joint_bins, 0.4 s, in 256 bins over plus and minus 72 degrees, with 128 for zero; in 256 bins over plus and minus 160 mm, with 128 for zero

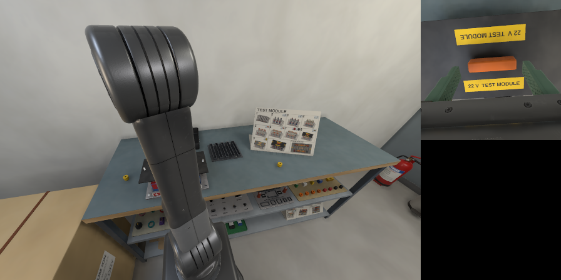R joints -23 15 107 -4 51 24, 434 73 188, 14 0 -99, 2 -100 0, 92. Torso joints 530. Base. Head -11 38. Camera -85 -16 684, 77 -15 -62, -19 -98 0

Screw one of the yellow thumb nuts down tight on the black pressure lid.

115 133 113 133 141 104 120 128 128 128 128 128 128
